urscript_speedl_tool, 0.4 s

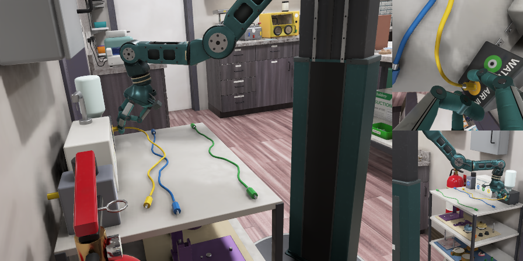R -249 309 960, -48 87 -13, -84 -50 -22, 40, tips 0 29 106, 24 14 153, -24 14 152. Base. Camera 350, -2 33 94, 100 7 0

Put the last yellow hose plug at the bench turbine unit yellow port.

speedl(in_tool([0.085, -0.060, -0.110, -0.34, 0.16, -0.19]), a=5)
rq_move(186)
set_thumb([0.000, 0.000, 0.000])
set_index([0.000, 0.000, 0.000])
set_middle([0.000, 0.000, 0.000])
set_base([0.000, 0.000, 0.000])
